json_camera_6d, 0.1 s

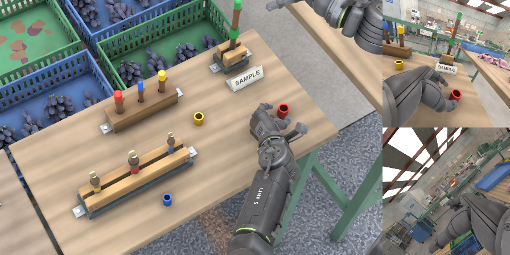R 133 -247 1056, -100 5 0, -5 -87 49, 81, tips 13 -10 103, 18 89 104, 3 90 105, -11 90 102, -24 88 86. L 200 -33 1411, 52 -26 82, 77 56 -31, 22, tips 13 -15 105, 13 -63 105, 5 -37 63, -8 -34 56, -18 -33 50. Camera 1238, 2 -50 -87
{"right": {"position": [0.133, -0.247, 1.056], "rotation": [-0.027, -0.492, -0.870, -0.045, -0.869, 0.493], "gripper": 0.081, "thumb": [0.013, -0.010, 0.103], "index": [0.018, 0.089, 0.104], "middle": [0.003, 0.090, 0.105], "ring": [-0.011, 0.090, 0.102], "little": [-0.024, 0.088, 0.086]}, "left": {"position": [0.200, -0.033, 1.411], "rotation": [0.381, -0.785, -0.489, 0.767, 0.564, -0.307], "gripper": 0.022, "thumb": [0.013, -0.015, 0.105], "index": [0.013, -0.063, 0.105], "middle": [0.005, -0.037, 0.063], "ring": [-0.008, -0.034, 0.056], "little": [-0.018, -0.033, 0.050]}}

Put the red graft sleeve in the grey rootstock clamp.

{"right": {"position": [0.134, -0.247, 1.056], "rotation": [-0.027, -0.491, -0.871, -0.045, -0.869, 0.492], "gripper": 0.081, "thumb": [0.013, -0.010, 0.103], "index": [0.018, 0.089, 0.104], "middle": [0.003, 0.090, 0.105], "ring": [-0.011, 0.090, 0.102], "little": [-0.024, 0.088, 0.086]}, "left": {"position": [0.212, -0.039, 1.430], "rotation": [0.375, -0.788, -0.488, 0.767, 0.560, -0.313], "gripper": 0.023, "thumb": [0.013, -0.014, 0.105], "index": [0.013, -0.064, 0.106], "middle": [0.005, -0.036, 0.062], "ring": [-0.009, -0.034, 0.056], "little": [-0.018, -0.033, 0.050]}}
